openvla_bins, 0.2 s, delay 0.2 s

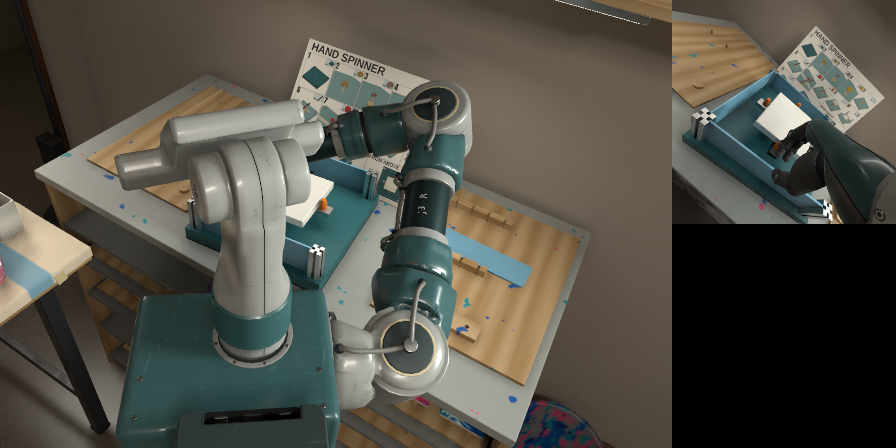R -158 -23 1053, -9 70 71, 35 -64 68, 16, tips 15 31 124, 24 62 125, 7 62 125, -10 40 66, -21 39 60. Base. Camera 1708, 9 -72 -68

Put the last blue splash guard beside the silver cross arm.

151 123 125 127 130 129 118 128 119 128 128 137 128 128 137 128 128 128 128 128 128 128 128 128 128
